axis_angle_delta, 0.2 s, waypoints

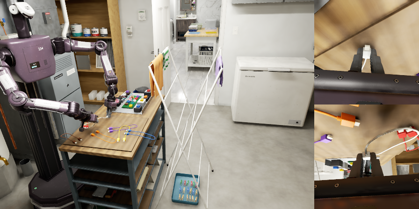R 459 98 75, -19 72 -67, -96 -29 -4, 15. L 419 276 25, -11 -30 -95, 94 -34 0, 15. Base. Camera 1542 -879 848, -46 78 -43, 87 49 -4

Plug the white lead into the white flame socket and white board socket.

right position: 0.0 0.0 0.0; gripper: 0.0
left position: 0.0 0.0 -0.1; rotation: 0.41 -0.80 0.43 0.2; gripper: 3.0
base: 0.0 0.0 0.0
